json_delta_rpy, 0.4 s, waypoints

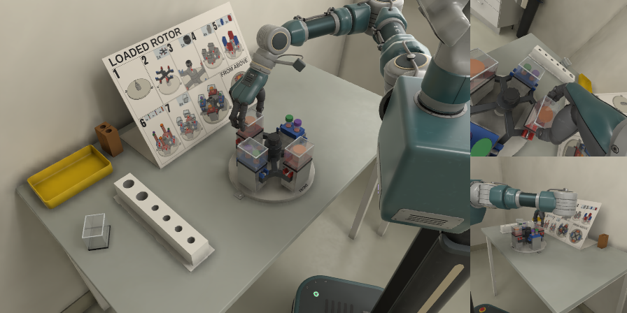R 413 -239 921, -1 0 -100, 51 86 0, 58, tips 15 9 124, 24 82 126, 6 82 125, -10 43 56, -22 42 51. Base. Camera 263 551 1583, 17 -69 -71, -97 -23 -1

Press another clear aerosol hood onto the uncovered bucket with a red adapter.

{"arm": {"position": {"x": -0.4, "y": -0.3, "z": 0.5}, "grip": 0.69, "thumb": {"thumb_x": -0.1, "thumb_y": -5.3, "thumb_z": 0.0}, "index": {"index_x": 0.0, "index_y": 5.2, "index_z": 0.0}, "middle": {"middle_x": -0.1, "middle_y": 5.2, "middle_z": 0.0}, "ring": {"ring_x": -0.1, "ring_y": 0.1, "ring_z": -0.4}, "little": {"little_x": 0.7, "little_y": -0.8, "little_z": 0.9}}, "base": {"forward": -0.1, "left": -0.1, "turn_left": 0.0}}
